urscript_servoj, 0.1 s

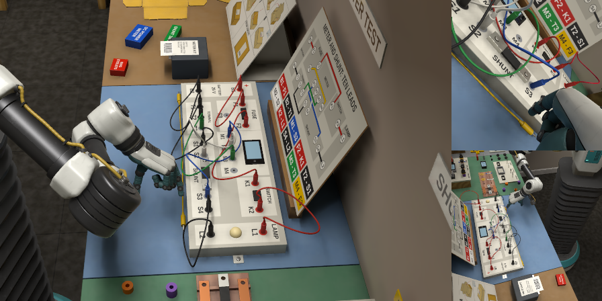R joints -44 59 132 11 -99 103, 189 -459 62, -27 -6 -96, 33 -94 -3, 62, tips 15 -5 124, 15 99 125, 6 44 75, -10 40 66, -22 39 59. Torso joints 463. Base. Camera -709 -829 1131, 70 17 -69, 26 -96 3
servoj([-0.7611, 1.0373, 2.3033, 0.1901, -1.7347, 1.8062])
rq_move(91)
set_thumb([0.015, -0.005, 0.124])
set_index([0.015, 0.099, 0.125])
set_middle([0.006, 0.044, 0.075])
set_ring([-0.010, 0.040, 0.066])
set_little([-0.022, 0.039, 0.059])
set_torso([0.463])
set_base([0.000, 0.000, 0.0000])

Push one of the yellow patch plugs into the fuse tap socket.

servoj([-0.6647, 0.9011, 2.2702, 0.1045, -1.8089, 1.6398])
rq_move(90)
set_thumb([0.015, -0.006, 0.124])
set_little([-0.021, 0.040, 0.059])
set_torso([0.461])
set_base([0.000, 0.000, -0.0001])
